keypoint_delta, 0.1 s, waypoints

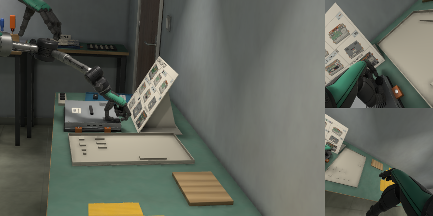R -373 215 1495, 0 100 0, 100 0 -6, 96, tips 15 -12 123, 21 106 124, 4 106 125, -13 107 122, -28 104 102. L -144 618 1900, 0 100 -1, -99 -1 -16, 16, tips 17 -25 106, 17 -69 107, 6 -43 74, -10 -41 64, -22 -39 58. Base. Camera 658, 2 27 96, 100 -8 0

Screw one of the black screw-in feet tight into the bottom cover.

R500500499500500501500500501 L500500499503501482496501519t500500500i500500500m500500499r500500501l501500501 B500500500
